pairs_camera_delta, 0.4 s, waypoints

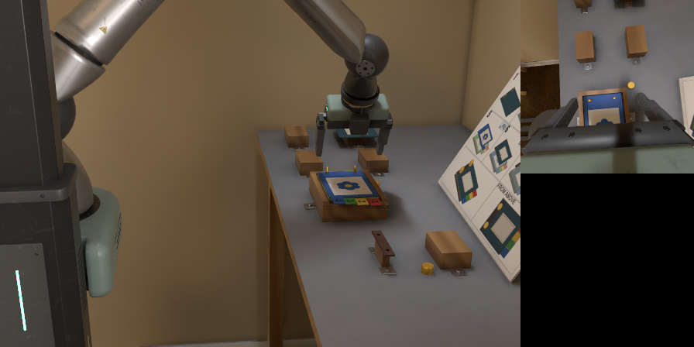R 175 -49 1365, -4 69 72, 100 -3 8, 110. Base. Camera 535, 0 -94 -35

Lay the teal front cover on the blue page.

position x=+27 y=-48 z=+133 rotation rx=+11.8 ry=+0.9 rz=+1.2
